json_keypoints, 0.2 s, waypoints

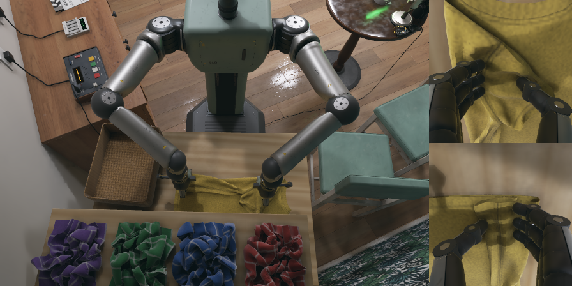R 544 -176 767, -2 0 -100, -100 0 2, 35, tips 0 -27 145, 23 25 147, 0 25 146, -23 25 146. L 571 161 764, 0 1 -100, 100 -1 0, 45, tips 0 32 145, 23 -30 146, 0 -31 147, -23 -30 147. Base. Camera 852 -10 2008, -38 -3 -93, -2 100 -3
{"right": {"points": [546.3, -175.9, 886.5, 571.1, -176.1, 765.9, 516.2, -176.1, 767.1], "thumb": [0.0, -27.4, 144.8], "index": [23.0, 25.4, 146.7], "middle": [0.0, 25.3, 146.2], "ring": [-23.0, 25.4, 146.4]}, "left": {"points": [571.0, 159.3, 884.0, 603.9, 160.2, 764.0, 538.5, 160.9, 763.9], "thumb": [0.0, 32.4, 144.8], "index": [23.0, -30.2, 146.4], "middle": [0.0, -30.7, 146.8], "ring": [-23.0, -30.5, 146.8]}, "base": [0.0, 0.0, 0.000]}

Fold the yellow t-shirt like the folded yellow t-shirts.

{"right": {"points": [546.2, -175.9, 883.7, 571.2, -176.1, 763.1, 516.0, -176.1, 764.3], "thumb": [0.0, -27.1, 144.0], "index": [23.0, 26.0, 146.6], "middle": [0.0, 25.6, 145.9], "ring": [-23.0, 25.8, 146.5]}, "left": {"points": [567.1, 159.2, 882.1, 599.0, 160.5, 761.8, 533.2, 160.6, 762.4], "thumb": [0.0, 32.5, 144.8], "index": [23.0, -30.3, 146.4], "middle": [0.0, -30.9, 146.9], "ring": [-23.0, -30.8, 146.9]}}
